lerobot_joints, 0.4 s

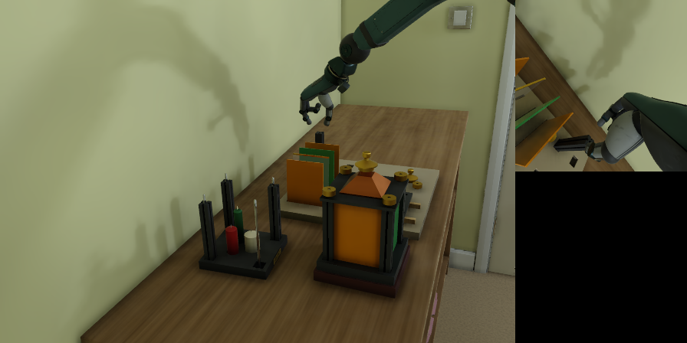R joints 48 48 78 15 -24, 526 -527 964, -13 -22 -97, 87 -49 -1, 21, tips 15 22 124, 15 72 125, 7 43 74. Torso joints 662. Base. Camera 750 738 1353, -4 -92 -38, -100 6 -6
{"j1.pos": 48.5, "j2.pos": 47.5, "j3.pos": 78.3, "j4.pos": 15.0, "j5.pos": -23.9, "grip.pos": 22, "thumb_x.pos": 15.0, "thumb_y.pos": 21.5, "thumb_z.pos": 124.1, "index_x.pos": 15.4, "index_y.pos": 72.0, "index_z.pos": 125.5, "middle_x.pos": 6.5, "middle_y.pos": 43.2, "middle_z.pos": 74.2, "t1.pos": 662.2, "forward.pos": 0.0, "left.pos": 0.0, "turn_left.pos": 0.0}

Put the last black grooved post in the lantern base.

{"j1.pos": 50.1, "j2.pos": 50.1, "j3.pos": 76.4, "j4.pos": 13.8, "j5.pos": -25.7, "grip.pos": 22, "thumb_x.pos": 15.7, "thumb_y.pos": 21.8, "thumb_z.pos": 124.9, "index_x.pos": 15.4, "index_y.pos": 71.9, "index_z.pos": 125.5, "middle_x.pos": 6.5, "middle_y.pos": 43.4, "middle_z.pos": 73.9, "t1.pos": 662.2, "forward.pos": 0.0, "left.pos": 0.0, "turn_left.pos": 0.0}
